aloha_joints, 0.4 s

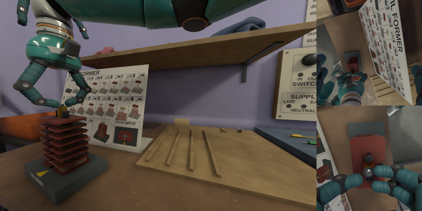R joints 131 6 -69 60 -84 97 113, 439 205 158, -3 2 -100, -86 50 3, 13, tips 0 -17 130, 12 14 131, -12 10 130. L joints 152 72 -89 67 -68 109 -10, 563 292 400, 14 -5 -99, 75 -64 14, 126, tips 0 75 145, 12 -74 147, -12 -74 147. Torso joints 360. Base. Head -3 6. Camera 184 -5 186, 99 -6 -10, -6 -100 0
[2.648, 1.264, -1.548, 1.178, -1.191, 1.903, -0.168, 1.00, 0.000, 0.075, 0.145, 0.012, -0.074, 0.147, -0.012, -0.074, 0.147, 2.286, 0.113, -1.205, 1.051, -1.458, 1.686, 1.971, 0.10, 0.000, -0.017, 0.130, 0.012, 0.014, 0.131, -0.012, 0.010, 0.130, 0.360, 0.000, 0.000, 0.000, -0.060, 0.098]

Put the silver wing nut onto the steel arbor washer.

[2.648, 1.264, -1.548, 1.178, -1.191, 1.903, -0.168, 1.00, 0.000, 0.075, 0.145, 0.012, -0.074, 0.147, -0.012, -0.074, 0.147, 2.286, 0.114, -1.205, 1.052, -1.458, 1.686, 1.972, 0.20, 0.000, -0.022, 0.130, 0.012, 0.021, 0.131, -0.012, 0.020, 0.130, 0.360, 0.000, 0.000, 0.000, -0.061, 0.100]
